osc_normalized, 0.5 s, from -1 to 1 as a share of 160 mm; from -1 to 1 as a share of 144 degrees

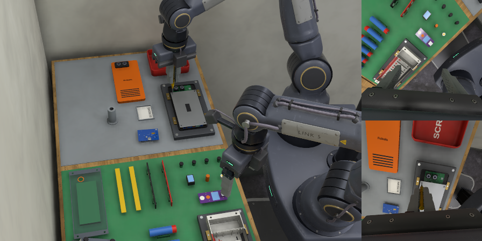R 440 -211 89, 0 0 -100, -92 -40 0, 7. L 310 180 156, 0 0 -100, -68 -73 0, 88. Base. Camera 512 827 1069, -7 -67 -74, -100 5 4

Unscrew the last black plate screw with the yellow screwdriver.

[0.002, 0.009, 0.000, 0.000, 0.000, 0.444, 0.92, 0.000, 0.000, 0.000, 0.000, 0.000, 0.000, -0.60, 0.000, 0.000, 0.000]
